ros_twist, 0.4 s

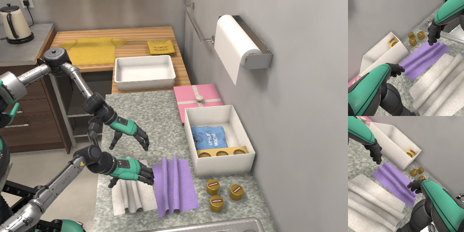R 545 -78 125, 2 7 -100, 99 16 3, 96, tips 15 -22 118, 21 111 121, 4 111 123, -13 111 120, -28 107 100. L 540 81 121, 1 -7 -100, -99 14 -2, 96, tips 15 22 118, 21 -111 121, 4 -111 123, -12 -112 119, -28 -106 101. Base. Camera 606 -669 890, 11 76 -64, 99 -14 0

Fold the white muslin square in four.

right_twist: {linear: {x: -0.001, y: -0.010, z: -0.030}, angular: {x: 0.16, y: 0.04, z: 0.04}}
right_gripper: {position: 0.093}
right_thumb: {thumb_x: 0.000, thumb_y: 0.024, thumb_z: 0.014}
right_index: {index_x: 0.000, index_y: -0.031, index_z: 0.004}
right_middle: {middle_x: 0.000, middle_y: -0.035, middle_z: 0.001}
right_ring: {ring_x: 0.000, ring_y: -0.039, ring_z: -0.001}
right_little: {little_x: 0.002, little_y: -0.016, little_z: 0.008}
left_twist: {linear: {x: -0.015, y: 0.007, z: -0.030}, angular: {x: -0.15, y: 0.04, z: 0.04}}
left_gripper: {position: 0.092}
left_thumb: {thumb_x: 0.000, thumb_y: -0.029, thumb_z: 0.014}
left_index: {index_x: 0.000, index_y: 0.027, index_z: 0.003}
left_middle: {middle_x: 0.000, middle_y: 0.035, middle_z: 0.000}
left_ring: {ring_x: 0.000, ring_y: 0.035, ring_z: 0.000}
left_little: {little_x: 0.001, little_y: 0.017, little_z: 0.007}
cmd_vel: {linear: {x: 0.000, y: 0.000}, angular: {z: 0.000}}
